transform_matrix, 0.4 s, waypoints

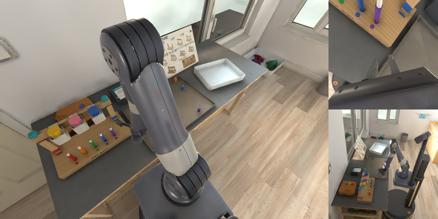R 383 69 94, 38 11 -92, 83 -47 29, 32. Base. Camera 4 115 784, 51 -31 -80, -52 -86 0
matrix: 0.404 0.831 0.383 0.383 0.874 -0.474 0.106 0.069 0.270 0.292 -0.918 0.094; gripper: 0.032
base: 0.000 0.000 0.000

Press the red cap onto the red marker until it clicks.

matrix: 0.318 0.947 0.042 0.384 0.942 -0.311 -0.125 -0.050 -0.105 0.079 -0.991 0.090
